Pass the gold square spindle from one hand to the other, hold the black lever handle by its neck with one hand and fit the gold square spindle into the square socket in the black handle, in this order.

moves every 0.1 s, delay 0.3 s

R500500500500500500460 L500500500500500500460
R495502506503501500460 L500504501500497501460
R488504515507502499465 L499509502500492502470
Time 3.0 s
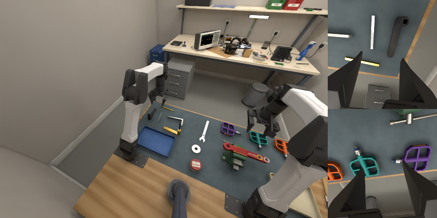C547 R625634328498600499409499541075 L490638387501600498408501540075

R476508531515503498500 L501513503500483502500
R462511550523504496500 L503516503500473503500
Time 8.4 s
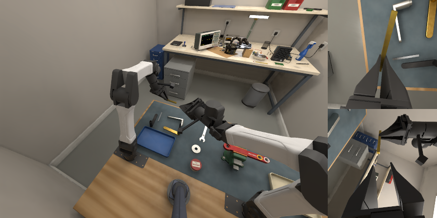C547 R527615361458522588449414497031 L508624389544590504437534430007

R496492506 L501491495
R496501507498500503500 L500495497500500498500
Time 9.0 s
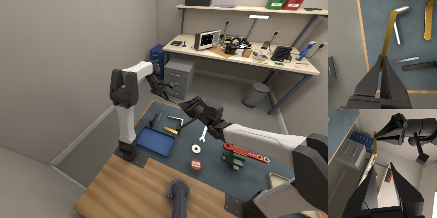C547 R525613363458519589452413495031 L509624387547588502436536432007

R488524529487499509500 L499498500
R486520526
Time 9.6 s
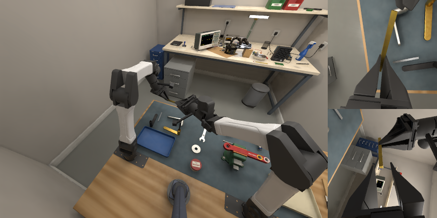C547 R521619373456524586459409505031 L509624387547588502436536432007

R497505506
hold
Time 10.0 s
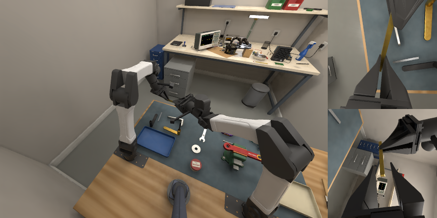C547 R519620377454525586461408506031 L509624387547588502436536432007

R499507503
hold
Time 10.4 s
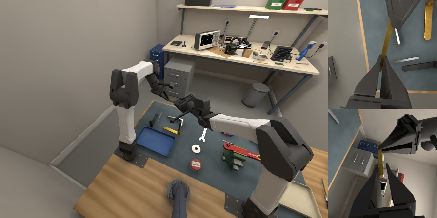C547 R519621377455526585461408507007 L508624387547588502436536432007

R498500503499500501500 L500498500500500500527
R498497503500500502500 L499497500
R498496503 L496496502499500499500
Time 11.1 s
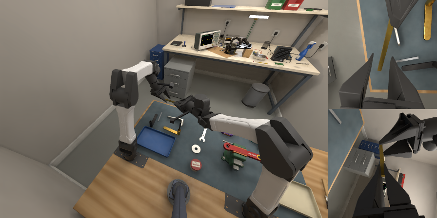C547 R519621377455526585461408507007 L508624387547588502436536432034

R506478500506495493500 L475494466521520516500
R513471497509490484500 L474495449528525520500
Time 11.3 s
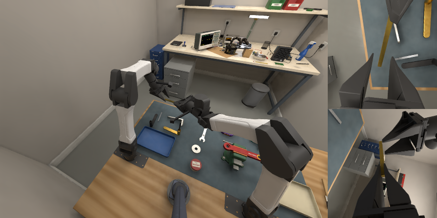C547 R519621377455526585461408507007 L506622388547588503436537433034

R521462494512486476500 L472498441533529524500
R529451490515481470500 L468506446537530526500
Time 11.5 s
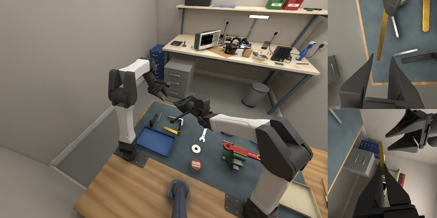C547 R519621377455526585461408507007 L503621388544590505432537437034

R533443485518477466500 L462516457539529528500
R536442478519474463500 L457527469539527529500
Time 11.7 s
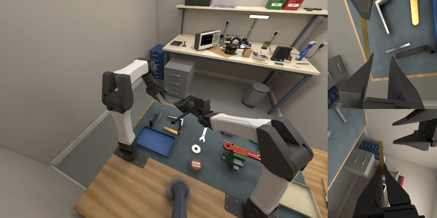C547 R520622377454529584454411505007 L500620378538592511422538450034

R537448470519472461500 L455535480540525529500
R538455462518470461500 L457538491539523528500
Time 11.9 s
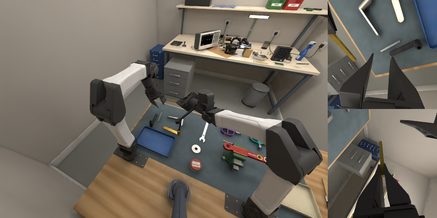C547 R524617376452531582442418497007 L497619367531593521412536469034

R539459457517468461500 L461538499538520526500
R541459452518467462500 L470534508532516521500
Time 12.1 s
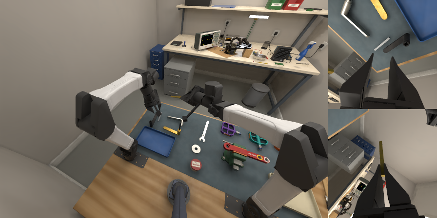C547 R530607375449531580431429484007 L491624360523592532405529486034

R541455447519466463500 L480527514526511515500
R540452440521465465500 L489518517
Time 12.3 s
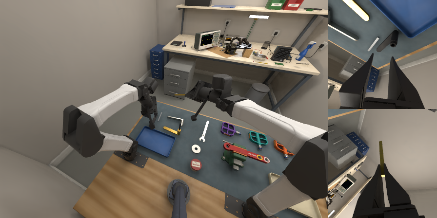C547 R535601371446534577423444470007 L485631355517588544402518502034

R538450435522464467500 L496510516513503505500
R535450431523464470500 L500503514
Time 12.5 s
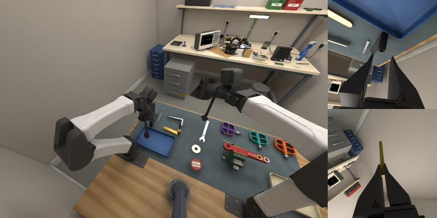C547 R541596366442538572419461456007 L480637353513583554401507512034

R531453430522465474500
R523462436519469478500
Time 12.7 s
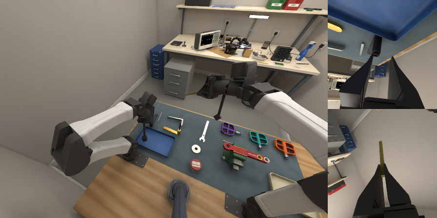C547 R547589360439541568421478443007 L478641354510580559401501515034

R515472445516474483500
R508482458511480488500
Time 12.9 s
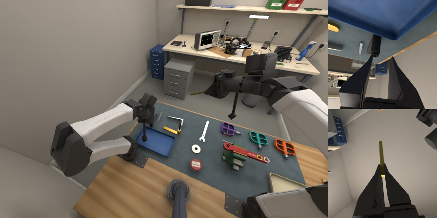C547 R553581352436543564428496430007 L478641356510578562401500516034

R504490470507485492500 L499502502
hold
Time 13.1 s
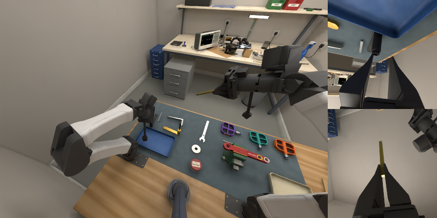C547 R557575344433544560438510422007 L478641357511577563401500516034

R502494489
hold
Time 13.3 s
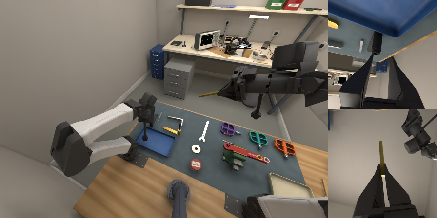C547 R558573338430545556446517418007 L478641357511576564401500516034

hold
L503503501503503499500
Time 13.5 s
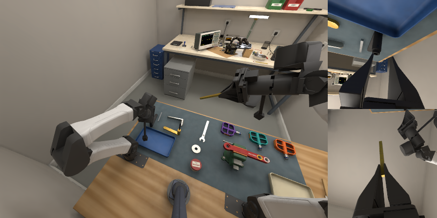C547 R558574336429547553450519416007 L478641357511576564401500516034

L508505502503505497500
L510508505505506496500
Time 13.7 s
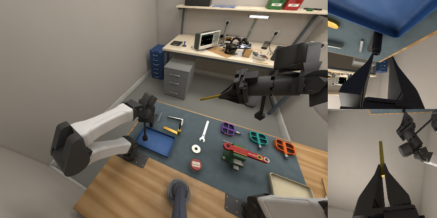C547 R558574336429547552451519415007 L478641357511576564401500516034

L512510508505507496500
L512513511
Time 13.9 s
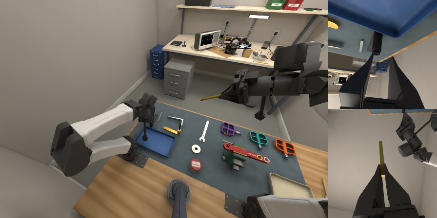C547 R558574336429548552451519415007 L478641357511576564401500516034

L511515514503506497500
L509515514
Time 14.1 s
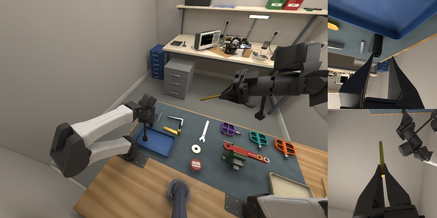C547 R558574336429548552451520415007 L479642357513575565402501518034

L507514513
L506510511
